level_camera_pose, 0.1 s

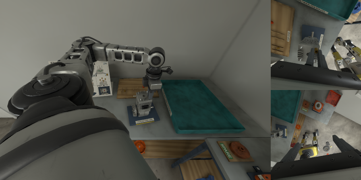R 370 9 -65, 0 100 0, 60 0 -80, 110. L 78 346 339, -1 100 0, 14 0 -99, 12. Base. Head 53 42. Camera 550, 0 67 74, 100 0 0
R592502234500600500560500420110 L519586335499600500514500401012 B500500500 E500500

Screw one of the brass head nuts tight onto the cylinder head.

R593502234 L520586334500600500464499407000
